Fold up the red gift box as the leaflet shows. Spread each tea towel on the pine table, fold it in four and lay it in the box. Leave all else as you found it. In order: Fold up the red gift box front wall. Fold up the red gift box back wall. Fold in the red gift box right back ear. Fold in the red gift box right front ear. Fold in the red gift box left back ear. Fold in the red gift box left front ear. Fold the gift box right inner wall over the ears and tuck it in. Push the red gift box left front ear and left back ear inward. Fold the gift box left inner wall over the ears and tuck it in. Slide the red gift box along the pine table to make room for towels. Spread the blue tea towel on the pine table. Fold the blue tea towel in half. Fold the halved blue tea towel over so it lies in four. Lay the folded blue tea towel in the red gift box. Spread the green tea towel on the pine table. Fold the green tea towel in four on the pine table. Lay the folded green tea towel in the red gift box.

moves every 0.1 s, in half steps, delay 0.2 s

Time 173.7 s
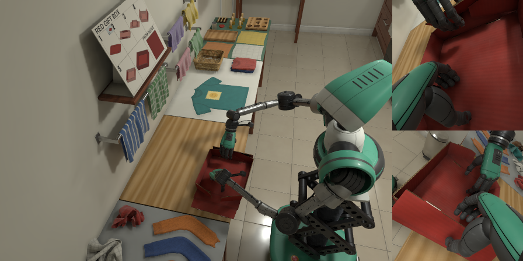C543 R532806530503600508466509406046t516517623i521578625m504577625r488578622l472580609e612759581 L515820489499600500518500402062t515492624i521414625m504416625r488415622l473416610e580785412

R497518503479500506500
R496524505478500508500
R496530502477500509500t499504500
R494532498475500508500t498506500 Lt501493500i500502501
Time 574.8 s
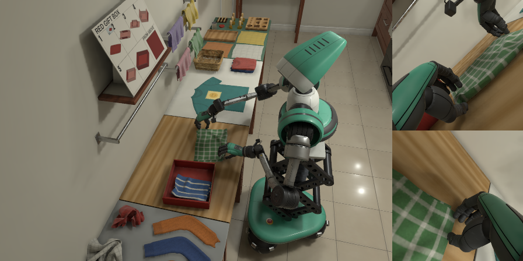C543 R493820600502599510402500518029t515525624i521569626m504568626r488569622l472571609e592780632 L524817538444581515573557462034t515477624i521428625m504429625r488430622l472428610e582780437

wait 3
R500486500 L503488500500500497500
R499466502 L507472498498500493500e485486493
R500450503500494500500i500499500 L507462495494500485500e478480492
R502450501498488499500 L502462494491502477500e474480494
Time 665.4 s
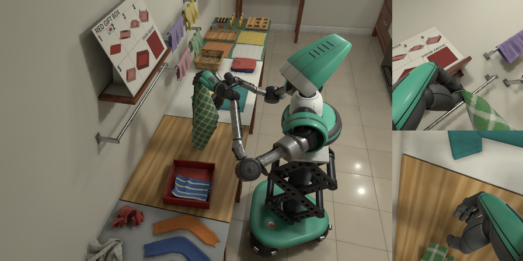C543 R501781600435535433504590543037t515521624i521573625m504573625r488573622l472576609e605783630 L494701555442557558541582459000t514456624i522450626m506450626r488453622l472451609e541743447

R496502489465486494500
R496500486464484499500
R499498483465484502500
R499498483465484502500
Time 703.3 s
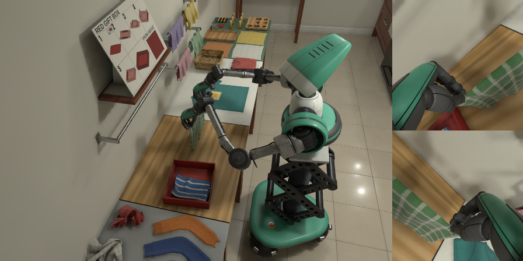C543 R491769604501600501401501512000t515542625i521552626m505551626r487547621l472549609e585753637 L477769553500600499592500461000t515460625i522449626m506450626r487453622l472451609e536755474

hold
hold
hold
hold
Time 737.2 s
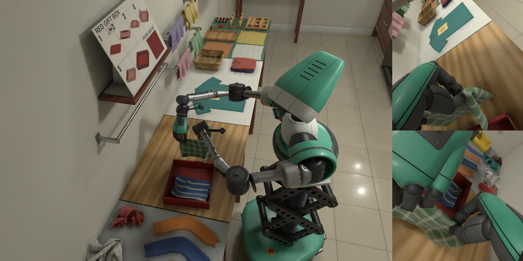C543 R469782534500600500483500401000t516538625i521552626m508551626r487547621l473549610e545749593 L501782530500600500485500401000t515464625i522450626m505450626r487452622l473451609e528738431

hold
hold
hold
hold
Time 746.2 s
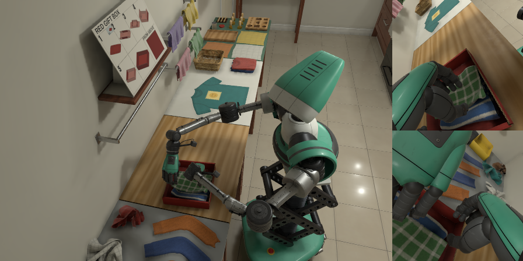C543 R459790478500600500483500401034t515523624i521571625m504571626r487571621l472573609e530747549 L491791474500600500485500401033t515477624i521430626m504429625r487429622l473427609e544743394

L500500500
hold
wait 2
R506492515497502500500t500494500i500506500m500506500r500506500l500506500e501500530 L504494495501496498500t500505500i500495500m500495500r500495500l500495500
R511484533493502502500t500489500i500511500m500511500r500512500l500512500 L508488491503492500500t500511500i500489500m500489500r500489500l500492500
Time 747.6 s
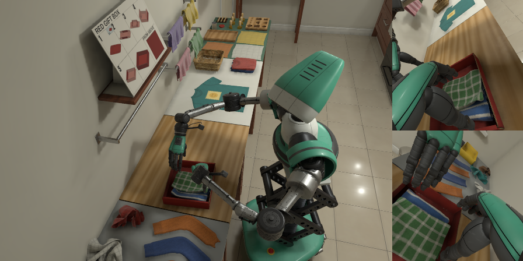C543 R468781500496599485475485404096t515489623i521602625m504605625r487604622l473600605e540754583 L496783468499600509503509400096t515510624i521396625m504395626r487397622l473399604e555741382

R542494572487508502500 L521486478509484502500t500501500
R544490571489510504500 L521484478509482502500
R549494570490510502500 L522486480507482501500
R550494568489508501500 L522486480506484502500
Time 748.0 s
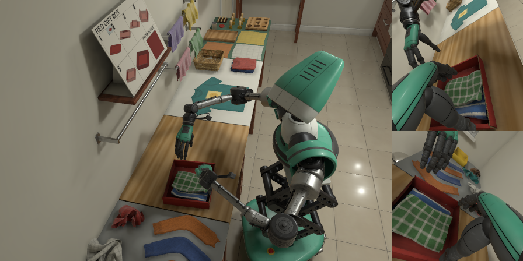C543 R476779515492597476470475408096t515487623i521606624m504606625r487607622l473601604e554755599 L500780464496599515515515402096t515512623i521395624m504393625r487393621l472395602e565739375

R550498568487508502500 L522486480506484502500
R551500567489510504500 L521488478509482502500
R552500565489514504500 L522488480509482502500
R555500562489516504500 L524490478507484501500
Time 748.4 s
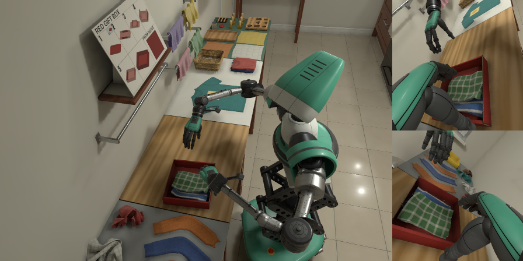C543 R486778530487594469464467413096t515488623i521606624m504606625r487607622l473601604e571752612 L505777460493598519527520406096t515513623i521394624m504393625r487393621l472395602e575737370

R558500559490516505500 L524490478507484501500
R560500556492514504500 L522492480509482502500
R557500550492514504500 L523494482506484502500
R549500544492514504500 L519496484504486501500
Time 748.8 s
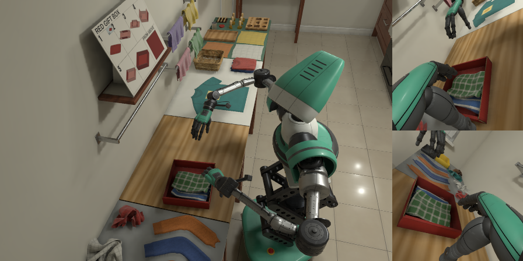C543 R497778543479591464456459420096t515488623i521606624m504606625r487607622l473601604e591736621 L509775455489596524539526412096t515513623i521394624m504393625r487393621l472395602e586734366

R537500534493510502500 L513496488504490501500
R526500525494508500500 L511498491504494501500
R514500514e523488498
L503500500500498500500
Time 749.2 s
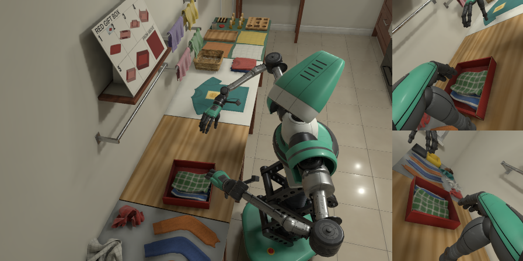C543 R506778552474589462450454427096t515488623i521606624m504606625r487607622l473601604e602719621 L513774453485595526546530417096t515513623i521394624m504393625r487393621l472395602e594731365

R502500501500500500500
hold
hold
hold
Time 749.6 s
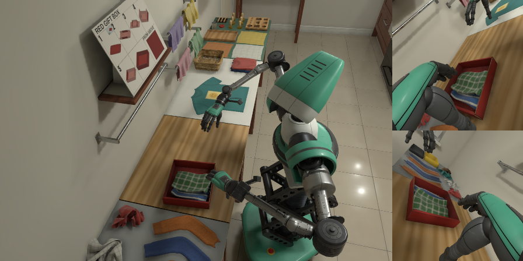C543 R507778553473588462449453428096t515488623i521606624m504606625r487607622l473601604e603719621 L513774452485595526547531417096t515513623i521394624m504393625r487393621l472395602e595731365

hold
hold
R500500497
L500498500
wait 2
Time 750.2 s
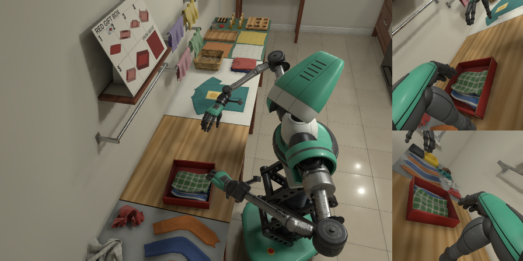C543 R507778553473588462449453428096t515488623i521606624m504606625r487607622l473601604e603719621 L513774452485595526547530417096t515513623i521394624m504393625r487393621l472395602e594731365

hold
hold
hold
hold
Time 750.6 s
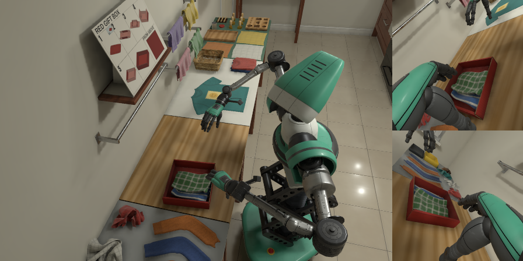C543 R507778553473588462449453428096t515488623i521606624m504606625r487607622l473601604e603719621 L513774452485595526547530417096t515513623i521394624m504393625r487393621l472395602e594731365

hold
hold
hold
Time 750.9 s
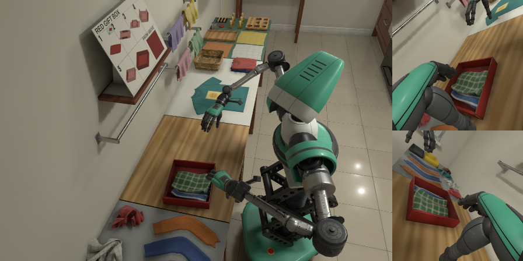C543 R507778553473588462449453428096t515488623i521606624m504606625r487607622l473601604e603719621 L513774452485595526547530417096t515513623i521394624m504393625r487393621l472395602e594731365

hold
hold
hold
hold
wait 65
done
